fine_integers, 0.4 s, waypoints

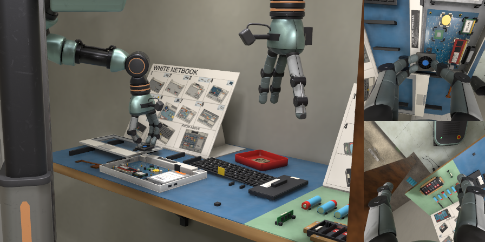R 363 -368 304, 0 0 -100, 0 100 0, 126, tips 0 -75 146, 12 74 147, -12 74 147. L 207 302 78, 9 3 -100, -82 -57 -9, 25, tips 0 22 146, 12 -20 147, -12 -20 147. Base. Camera -8 -1254 467, 20 96 -20, 98 -21 0
36260,-36812,30426,23,-31410,-39,12610,0,-7489,14558,1152,7363,14674,-1152,7364,14674,20673,30153,7769,-27191,14300,-942,2531,0,2207,14574,1152,-2041,14652,-1151,-2027,14678,0,0,0

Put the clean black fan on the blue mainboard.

36422,-36763,30380,22,-31398,-5,12610,0,-7487,14560,1152,7360,14675,-1151,7360,14675,18314,29604,4940,-27565,15080,-51,1048,0,481,13895,1151,-801,14228,-1152,-766,14213,15,7,3
